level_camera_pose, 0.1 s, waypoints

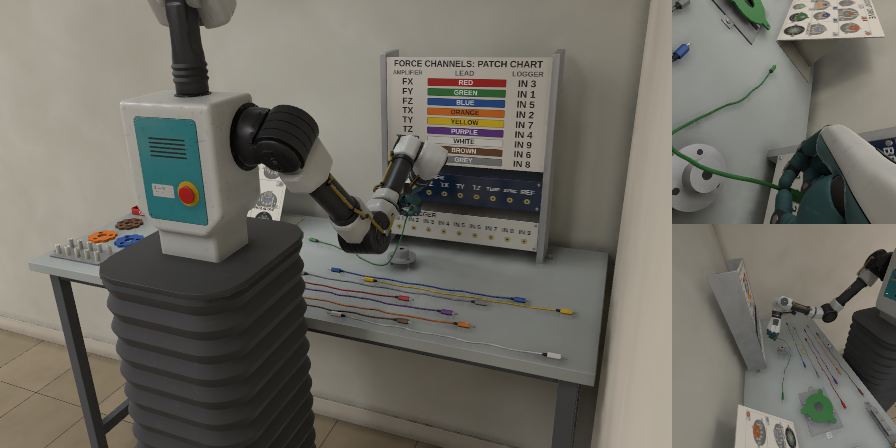R 175 605 1585, 23 94 25, -79 3 62, 0, tips 16 37 106, 19 52 109, 7 45 63, -10 43 56, -22 42 51. Base. Camera 736, -2 36 93, 100 5 0
R544651646523594525421503562000t500500500i500500500m500500500r500500500l500500500 B500500500

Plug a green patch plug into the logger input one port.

R534667654521593530416501555000t502504498i501495497m500500502l501499501
